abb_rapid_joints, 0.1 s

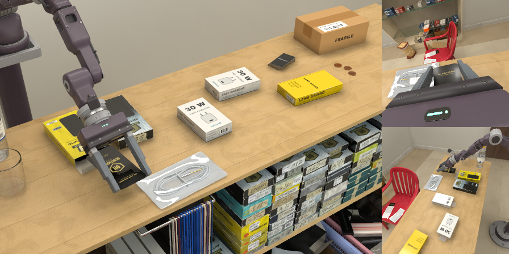R joints -10 62 -3 75 5 -10 0, 808 42 65, 80 7 -60, 8 -100 -1, 72. Camera 1616 -320 867, -67 43 -60, 55 84 -1
MoveAbsJ [-9.7,61.6,-3.2,75.1,4.7,-9.9,0.3], vmax, fine, tool0;
g_MoveTo 72.0;

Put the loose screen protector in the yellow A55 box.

MoveAbsJ [-11.3,62.7,-4.9,80.0,7.6,-16.7,0.1], vmax, fine, tool0;
g_MoveTo 63.0;
